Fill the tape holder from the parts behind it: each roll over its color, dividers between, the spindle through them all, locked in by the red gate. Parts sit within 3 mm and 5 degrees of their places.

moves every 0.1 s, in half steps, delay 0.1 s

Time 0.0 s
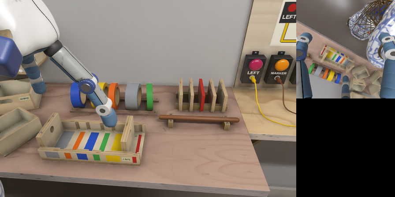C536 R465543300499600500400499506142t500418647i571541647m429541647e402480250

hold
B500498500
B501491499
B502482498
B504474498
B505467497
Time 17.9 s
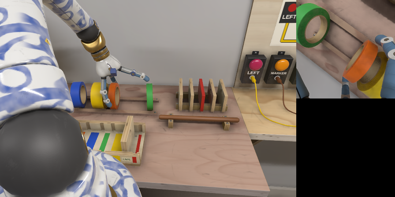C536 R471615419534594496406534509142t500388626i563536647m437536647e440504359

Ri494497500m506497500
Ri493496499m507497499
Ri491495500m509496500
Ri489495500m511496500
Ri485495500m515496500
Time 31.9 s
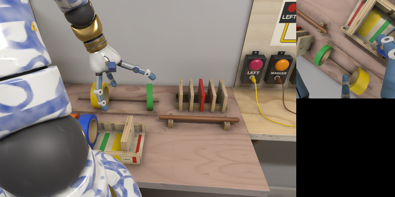C536 R477593389530595497405531507142t500388626i565537646m435537647e448478330

R578502581501494496500
R577506579501494496500
R574514576501496496500
R569522572501496496500
R554526554
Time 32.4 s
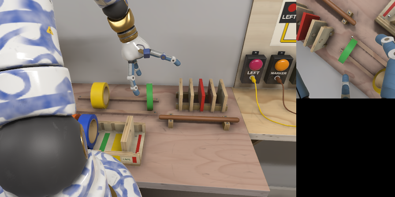C536 R498596411533594497406533502142t500388626i565537646m435537647e453488348

R535522535
R517512518
hold
hold
hold
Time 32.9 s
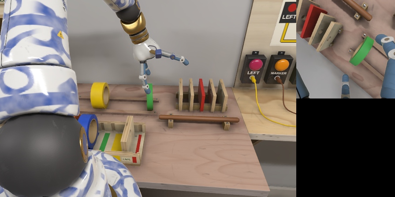C536 R505600417533594498406533501142t500388626i565537646m435537647e458495356

R500516500500498500500
R500534500
R500552500
R500562500
R500552500
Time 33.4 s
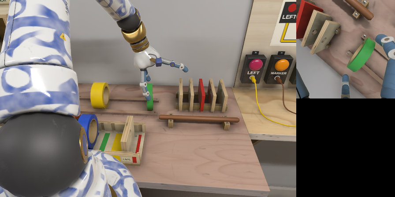C536 R505608417534594498406534501142t500388626i565537646m435537647e458498359

R500534500
R498518499
hold
hold
hold
Ri491496501m507496501
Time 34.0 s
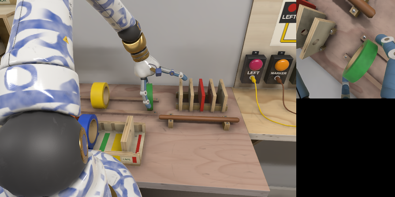C536 R505615417534594498406534501142t500388626i565537646m435537647e458502362

hold
Rm507496500
Ri493496500m506497500
Ri492496500m505497499
Ri491496500m506497499
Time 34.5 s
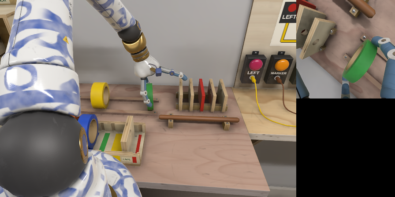C536 R505615417534594498406534501142t500388626i558532647m442533647e458502362

Ri489496500m507498499
Ri487497500m511498500
Ri485497500m515497500
Ri484498500m519497501
Ri482499500m521497501
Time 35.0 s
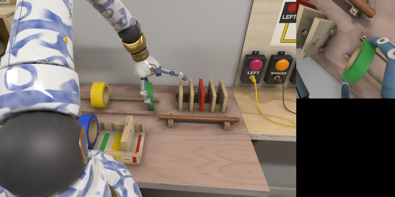C536 R505615417534594498406534501142t500388626i555530646m442531645e458502362

hold
R501496498
R500482500e494492492
R500464500e492482485
R494444492e494468473
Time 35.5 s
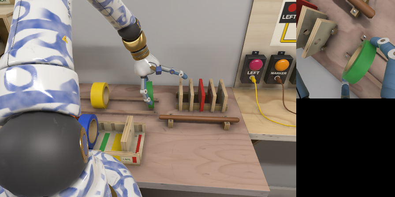C536 R505612417534594499406534501142t500388626i556531646m443532646e457501361

R486430480e493456459
R472434459500502500500e484448446
R457446441500504500500e477446437
R445458431e474450434
R441466430497504501500
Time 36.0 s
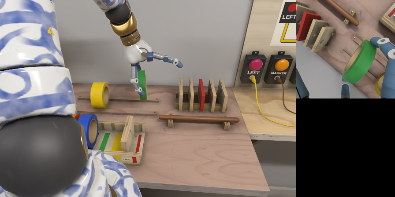C536 R497596407534594499406534502142t500388626i556531646m443532646e454489349

R437474430497506501500
R433478429499508502500
R431484430499508502500
R431492430497508501500
R435506430497508501500
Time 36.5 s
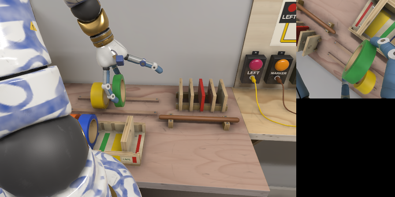C536 R479590388533594497406533507142t500388626i556531646m443532646e449478330

R445522426497506501500
R464542431497504501500
R481554439
R490548454
R495532471
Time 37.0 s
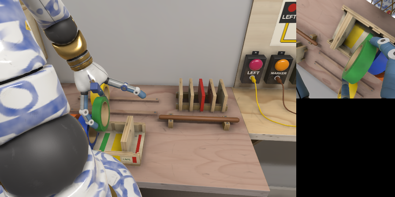C536 R468600370533594495406533511142t500388626i556531646m443532646e446475323

R498516487
hold
hold
hold
hold
R501512498501502503500
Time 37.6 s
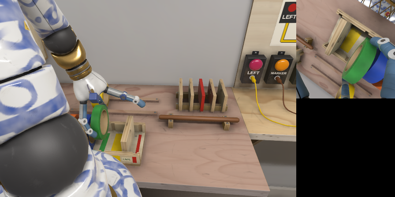C536 R468603367533594495406533511142t500388626i556531646m443532646e445476324

R499526497e483512518
R499534497501502503500e479516525
R499534497501502504500e485518527
R501528498e490514522
R501518498e494510517
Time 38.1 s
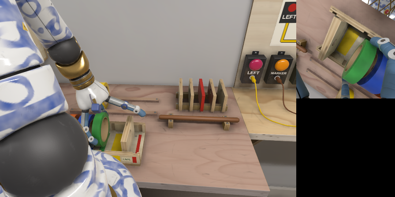C536 R468610367530595495406530513142t500388626i556531646m443532646e441479329

R500508500e497506509
R500502500e499502502
Re503500499
hold
Ri506503500m494504500
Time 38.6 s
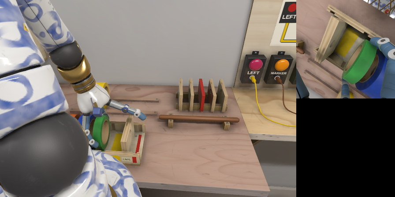C536 R468612367530595495406530513142t500388626i556531646m443532646e440481331

Ri506504500
Ri507504500m493504500
Ri506504500m494503500
Ri505503500m496502500
Ri502502500m499501500
Rm501500501
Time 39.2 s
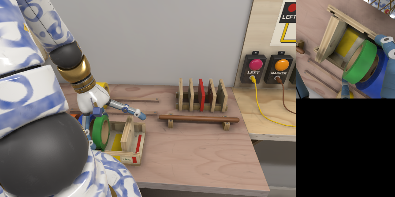C536 R468612367530595495406530513142t500388626i565537646m434537646e440481331

hold
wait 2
R500476500
R499450504
R496430518
R494420538
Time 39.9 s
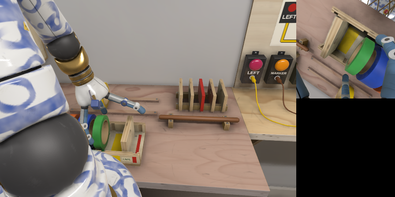C536 R468605367530595495405530513142t500388626i565537646m435537647e443478327

R486438567499498497500
R482464591
R477486604499498496500
R479496607501496496500
R479502607501496498500e465548566
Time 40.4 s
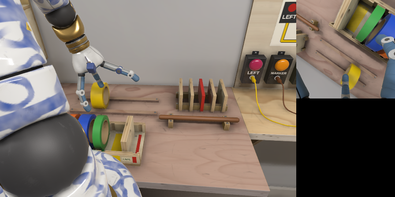C536 R463593390532595495406532511142t500388626i565537646m435537647e443479329

R479506605501496498500
R478514602
R481522595503498499500
R486526573503498499500
R490522549503498499500
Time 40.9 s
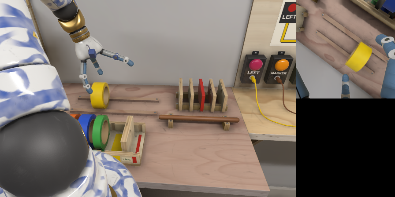C536 R458597417533594495406534509142t500388626i565537646m435537647e437494348

R494512523
hold
hold
hold
R500516500
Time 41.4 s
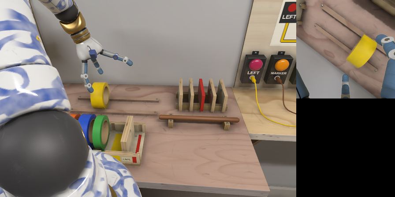C536 R457599421534594496406534508142t500388626i565537646m435537647e436499353

R500534500
R502552501
R502560501
R501552498
R501536498500500500500
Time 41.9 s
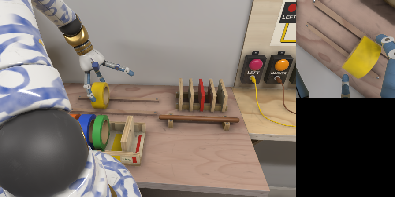C536 R457611421534594496406534508142t500388626i565537646m435537647e435504357

R501518498
hold
hold
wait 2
Ri492496501m506497500
Ri491495501m507496500
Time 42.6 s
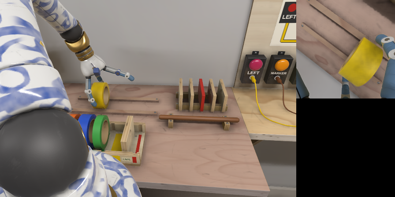C536 R457615421534594496406534508142t500388626i565537646m435537647e434506358

Ri492495501m507496500
Ri494496500m507496500
Ri493496499m507496499
Ri492496500m509496500
Ri490497500m511497500
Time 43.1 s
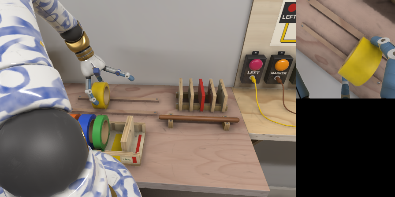C536 R457615421534594496406534508142t500388626i557531646m443531646e434506359

Ri486497500m514497500
Ri483497500m517497500
Ri481498500m520497500
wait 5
R500496500
hold
